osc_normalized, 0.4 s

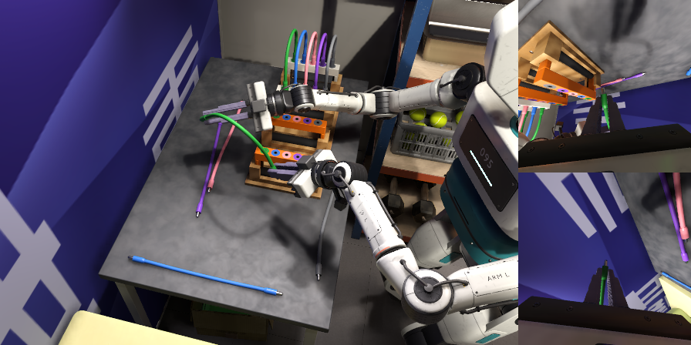R 710 -371 229, 99 -2 -15, -8 74 -66, 13. L 550 -216 160, 51 -64 -58, 74 67 -8, 13. Base. Camera 720 573 1120, -10 -63 -77, -99 16 0

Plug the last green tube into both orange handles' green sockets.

[-0.352, -0.168, -0.065, 0.369, 0.070, -0.273, 1.00, 0.039, -0.172, 0.047, -0.134, -0.143, -0.071, 0.99, 0.000, 0.000, 0.000]
